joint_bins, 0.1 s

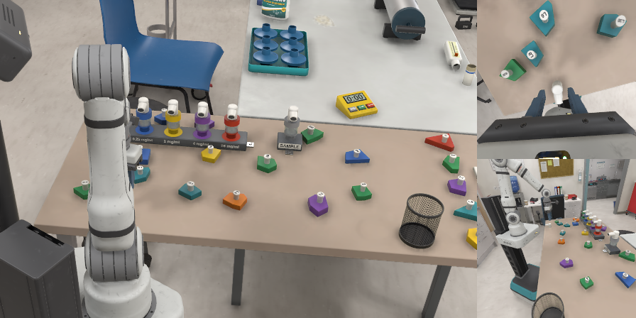R joints -40 0 138 -2 40 24, 309 206 96, 4 1 -100, 30 -95 0, 44. Torso joints 555. Base. Camera -646 -695 1109, 70 41 -58, 54 -84 5

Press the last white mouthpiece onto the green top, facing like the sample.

128 130 130 128 126 127 102 128 128 128 128
